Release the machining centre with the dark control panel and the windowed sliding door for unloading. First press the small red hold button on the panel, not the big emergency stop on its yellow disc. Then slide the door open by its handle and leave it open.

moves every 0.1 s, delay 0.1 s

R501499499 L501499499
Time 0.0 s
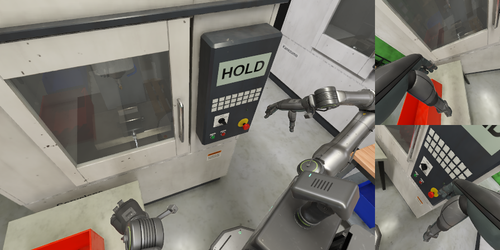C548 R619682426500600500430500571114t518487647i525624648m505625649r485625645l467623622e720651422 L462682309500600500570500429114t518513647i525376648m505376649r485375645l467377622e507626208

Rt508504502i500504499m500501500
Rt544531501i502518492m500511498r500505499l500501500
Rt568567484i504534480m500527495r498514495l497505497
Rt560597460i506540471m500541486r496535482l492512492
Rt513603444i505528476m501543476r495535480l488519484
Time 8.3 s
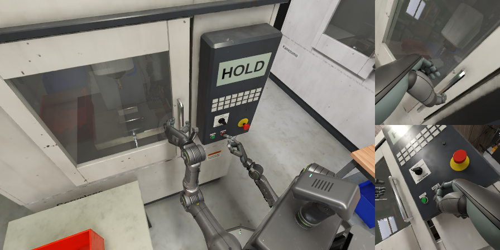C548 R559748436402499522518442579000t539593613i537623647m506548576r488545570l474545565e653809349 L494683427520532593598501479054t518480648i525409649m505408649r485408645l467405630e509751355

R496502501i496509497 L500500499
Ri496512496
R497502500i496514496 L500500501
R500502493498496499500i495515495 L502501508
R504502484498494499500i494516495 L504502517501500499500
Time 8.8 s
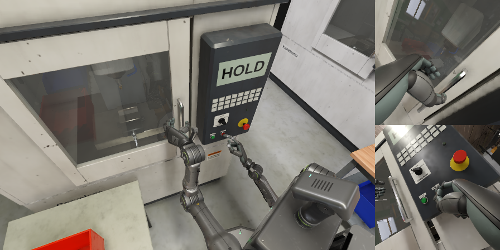C548 R559748436402499522519442579000t539593613i537623646m506548576r488545570l474545565e653809349 L493683427520532593598501479054t518480648i525409649m505408649r485408645l467405630e509751355

R510501475497492499500i494514494 L507503526502500499500
R515499469497492499500i495510495 L509503531503500499500t500498500i500502500m500501500r500502500l500502500
R516499468497493499500i498504498 L509503529503500499500t500495500i500505500m500505500r500505500l500505500
R514498471498493499500i503495503 L507503525503499499500t500493500i500506500m500506500r500506500l500506500
R510499480i504492504 L504502517t500491500i500508500m500508500r500508500l500508500
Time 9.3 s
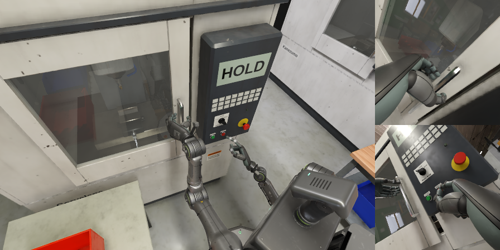C548 R563749426401501513510444582000t539593613i530640640m506548576r488545570l474545565e658807339 L496685440521530593598500478048t518478648i525412649m505411649r485411645l467409630e519752359

R506499488499496500500i503492503 L503501511t500490500i500509500m500509500r500509500l500509500
R503500494 L501500505501500500500t500489500i500511500m500511500r500511500l500511500
Lt500490500i500511500m500511500r500511500l500511500
R500499498500499500500 Lt500489500i500508500m500511500r500511500l500511500
Lt500497500i500506500m500505500r500505500l501505500
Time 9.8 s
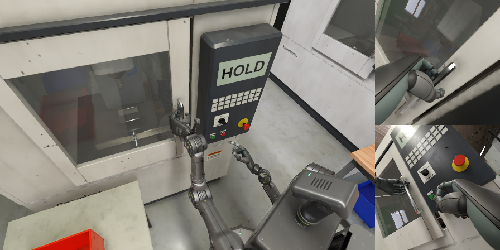C548 R565749421400501509507445583000t539593613i534630644m506548576r488545570l474545565e661806337 L497686444521528594598500479018t518463648i525427650m505426649r485426645l467424630e521752360

Lt500496500i500504500m500504500r500501500l501504500
Lt500497499i500503499m500501500r500502499
Lt501488497i500507498m500503499r500503499
R500499498 Lt502481493i499510496m500505498r500504499
L498499497t501484494
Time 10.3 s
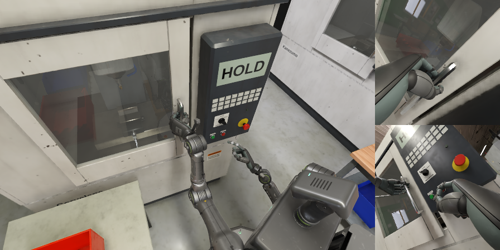C548 R565749421400501508506445583000t539593613i534630644m506548576r488545570l474545565e661806338 L497686444520528594598500479005t518455647i525433649m505432649r485428645l468429630e521752360

L493499495500499500500t500493497i500503499m500502499r501503499l500506500
L482499491500497500500t500495499i500502500r501504499l500501500
L468499485500495499500i500501500m500499500l500501500
L453499480500494499500r500502499l500501500
R498499497 L439500475500493500500t499494499i501494502m500497502r499500500l500498500
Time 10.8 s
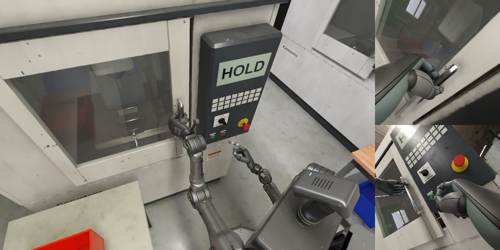C548 R566749422400501508507445583000t539593613i534630644m506548576r488545570l474545565e661806337 L493686443518528594598500481012t519466650i524439647m505435647r486432644l467431630e515752358

R496499496 L428500469501493500500t499484497
R495499496 L423500466500493500500t499476495
L424500466500494499500t498467493
L427500468500495499500t498462492
L430500470500496500500t499461491
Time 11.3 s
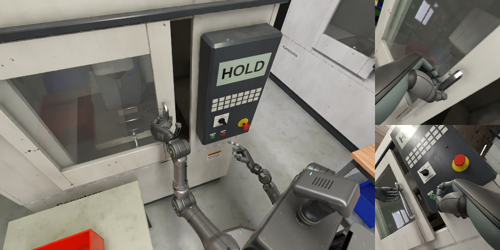C548 R565749421400501508506445583000t539593613i534630644m506548576r488545570l474545565e660806337 L466685433508528596600500491024t519475651i525433649m505432649r485432644l467430630e491750344

L433500472500497500500t499462490
L432501472500497500500t500464489
L430501472500496500500t501466488
L428502472t502468488
R497500498 L427502472499497500500t503468488
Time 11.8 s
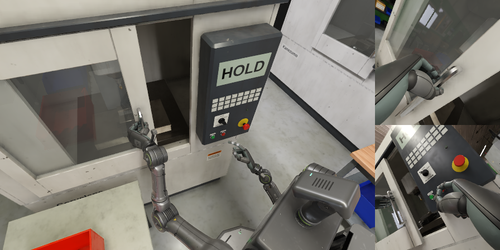C548 R566749421400501508506445583000t539593613i534630644m506548576r488545570l474545565e661806338 L441685423504527596600500496010t516460649i525433649m505432649r485432644l467430630e472746327

L427502471499497500500t504469488
L428502471t504469488r501500500
L428502472500497500500t505470488r501501500
R499499499 L429501472500497499500
L429501472
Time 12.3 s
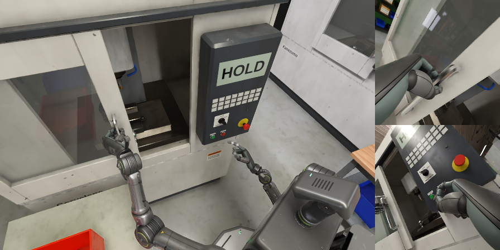C548 R565749421400501508506445583000t539593613i534630644m506548576r488545570l474545565e661806338 L414685413502527596600500498005t516455647i525433649m505432649r485430645l467430630e459738311

L429501472500497500500t505472489
L428501472r500503499
L428501471t506473490
L429501472500498500500t506474490
L431501472
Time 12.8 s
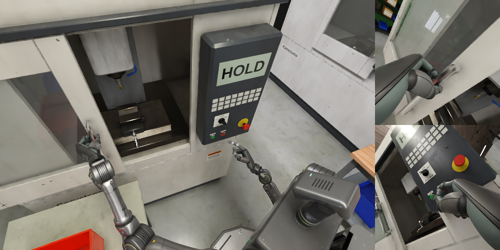C548 R565749421400501508506445583000t539593613i534630644m506548576r488545570l474545565e661806338 L389685405500527596600500500004t516455647i525433649m505432649r485431645l467430630e453731303

L436501474500497499500t505475491
L445500476r500502499
L457500481
L470500485t504478492r500503499
L482500490t504480492
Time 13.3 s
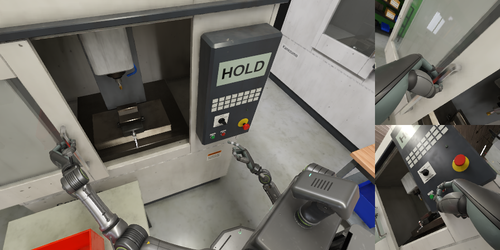C548 R565749421400501508506445583000t539593613i534630644m506548576r488545570l474545565e661806338 L366685396498527596600500502001t519451647i525433649m505432649r485430645l467429630e449719300

L490500493t503482493r501505499
Lt503483494r501505498
Lt503484494r501505498
Lt502485494r500505498
Lt502485494r500505498
Lt502489495i500497500m500497500r500502498l500497500
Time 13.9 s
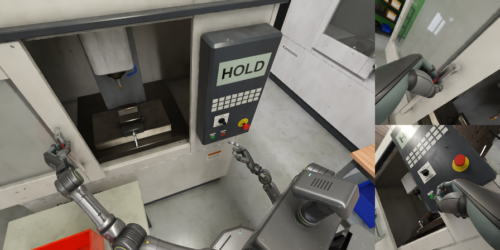C548 R565749421400501508506445583000t539593613i534630644m506548576r488545570l474545565e661806338 L362685395497527596600500503002t519452647i525433649m505432649r485431645l467429630e449716300

Lt501494496i500493500m500494500r501498498l500494500
L497499491t501499497i500490500m500491500r501493498l500491500
L498499485t500505498i500489500m500489500r501491499l500491500
L499498474t499497498i499500500m500499500r500497501l499500500
L501498461t498499499i499500500m500499500r499497502l500499500
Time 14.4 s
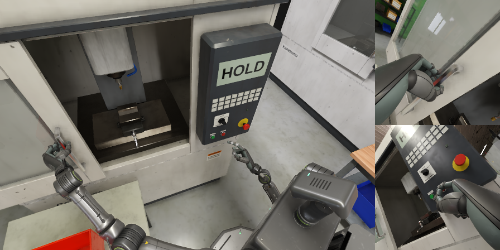C548 R565749421400501508506445583000t539593613i534630644m506548576r488545570l474545565e661806338 L361686393497527596600499503020t520460646i525422649m505422649r486424643l468419630e448717299

L501498451t498500499i500498500m500498500r499496501l500497500
L500499445t498504499i500492500m500492500r499491500l500492500
L501499453t499514501i500489500m500490500r500490500l500490500
L503499466t500517502i500489500m500489500r500489500l500489500
L504498482t500517502i500489500m500489500r500489500l500489500
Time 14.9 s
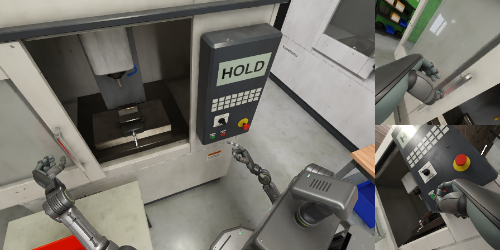C548 R564749421400501508506445583000t539593613i534630644m506548576r488545570l474545565e662806338 L361686372497527596600499503042t518472647i525413649m505413649r485412644l467410630e446721279

Lt500515501i500489500m500489500r500489500l500489500
R501500500 L502498497t500513500i500489500m500489500r500489500l500491500
Lt500512500i500489500m500489500r500489500l500490499
L502498498t500511500i500489500m500489500r500489500l500491498
Lt500511500i500489500m500489500r500489500l500491497
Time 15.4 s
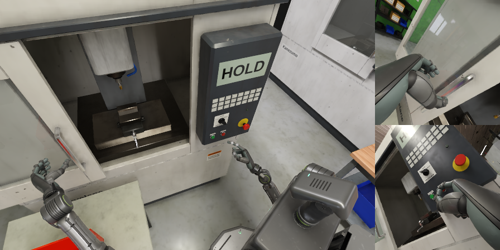C548 R565749421400501508506445583000t539593613i534630644m506548576r488545570l474545565e662806338 L361686370497527596600499503077t518491648i525397649m505397649r485396645l467394630e446721277

Lt500511500i500489500m500489500r500489500l500491496
Lt500511500i500489500m500489500r500489500l499491496
Lt500511500i500490500m500489500r500490500l499491496
Lt500509499i500492499m500491500r500492500l500494497
Lr500494500l500496498
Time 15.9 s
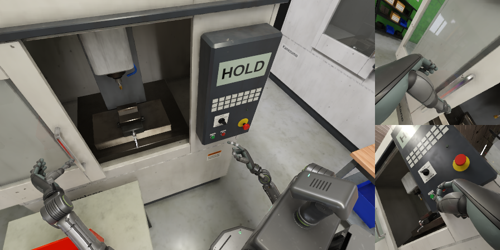C548 R564749421400501508506445583000t539593613i534630644m506548576r488545570l474545565e661806337 L361686370497527596600499503114t518510647i525378649m504378649r485378645l467379623e446721277

hold
hold
hold
hold
hold
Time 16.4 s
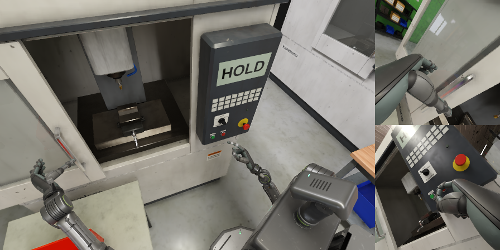C548 R564749421400501508506445583000t539593613i534630644m506548576r488545570l474545565e661806337 L361686370497527596600499503114t518513647i525376648m504376649r485374645l467377622e446721277

L502499500
hold
hold
hold
hold
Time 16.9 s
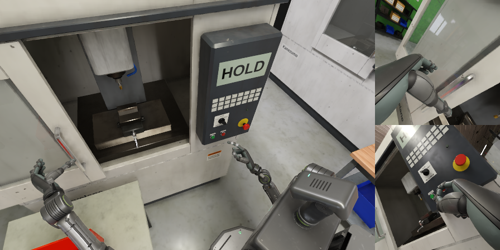C548 R565749421400501508506445583000t539593613i534630644m506548576r488545570l474545565e661806337 L361686370497527596600499503114t518513647i525376648m504376649r485374645l467377622e446721277

done
